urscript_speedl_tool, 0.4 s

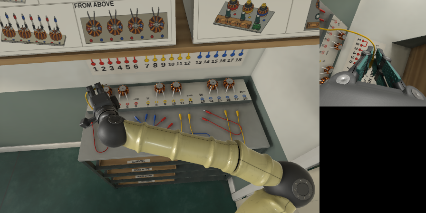R -243 533 418, -47 29 83, -10 -96 28, 10. Base. Camera 965, -2 84 54, 100 3 0

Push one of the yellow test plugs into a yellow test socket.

speedl(in_tool([0.000, 0.000, 0.000, 0.00, 0.00, 0.00]), a=5)
rq_move(239)
set_base([0.000, 0.000, 0.000])
